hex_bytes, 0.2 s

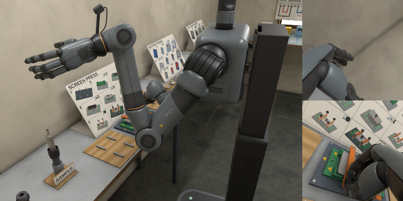R -81 679 1049, 0 100 -1, -73 0 68, 17, tips 16 30 123, 25 63 124, 6 63 124, -14 43 57. L -301 198 645, -94 17 31, 28 -16 95, 96, tips 17 13 122, 29 -106 123, 6 -107 125, -18 -107 121. Base. Camera 1545, -1 48 88, 100 3 0

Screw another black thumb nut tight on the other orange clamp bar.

7FB8067FE800800800FA47F87B082180682E813800825818800800800800800800800800800000800800800800800800800800800800800800800800800
